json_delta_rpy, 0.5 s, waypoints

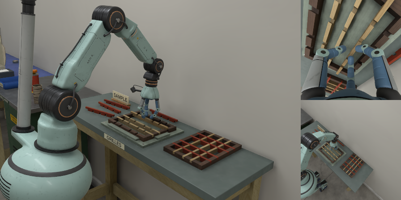R 443 41 63, -13 0 -99, 99 0 -13, 27, tips 0 -22 146, 19 11 146, -19 11 146. Base. Camera -508 -1046 633, 63 71 -32, 75 -66 3

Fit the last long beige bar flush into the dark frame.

{"arm": {"position": {"x": 3.3, "y": -0.3, "z": -23.1}, "rotation": {"roll": 0.5, "pitch": 0.0, "yaw": -0.5}, "thumb": {"thumb_x": 0.0, "thumb_y": -0.1, "thumb_z": 0.0}, "index": {"index_x": 0.7, "index_y": 1.0, "index_z": 0.4}, "middle": {"middle_x": -0.7, "middle_y": 1.7, "middle_z": 1.3}}, "base": {"forward": 0.0, "left": -0.1, "turn_left": 0.0}}
